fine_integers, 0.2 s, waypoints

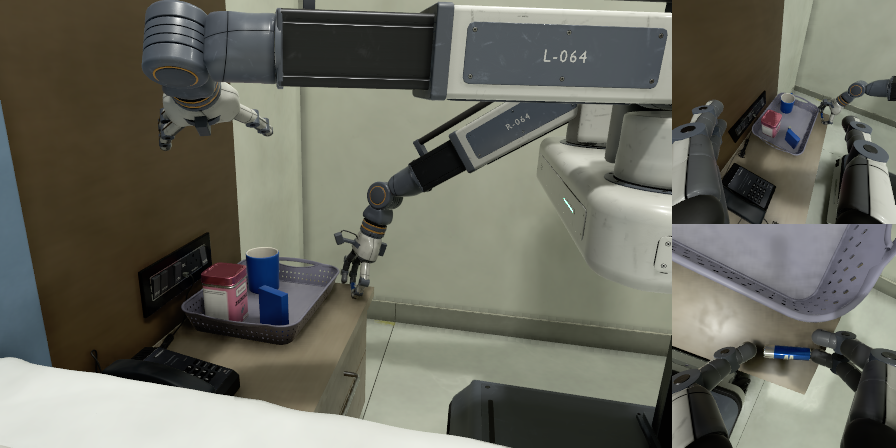R 536 -265 11, 30 9 -95, 43 -90 6, 56, tips 0 -38 136, 12 36 136, -12 36 137. L 647 140 426, 32 -84 -45, -92 -38 6, 126, tips 0 75 145, 12 -74 147, -12 -74 147. Camera 280 801 507, 25 -92 -29, -96 -27 0
53600,-26464,1066,-30062,-7009,-4960,5650,0,-3775,13578,1151,3585,13626,-1152,3585,13668,64742,14048,42608,18880,-12115,11191,12610,0,7515,14544,1152,-7409,14653,-1152,-7409,14653

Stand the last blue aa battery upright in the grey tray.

53796,-26443,522,-30060,-7139,-5000,4491,0,-3276,12918,1151,2924,13090,-1152,2930,13035,64763,14091,42542,18734,-12113,11216,12610,0,7516,14543,1152,-7410,14652,-1151,-7410,14652
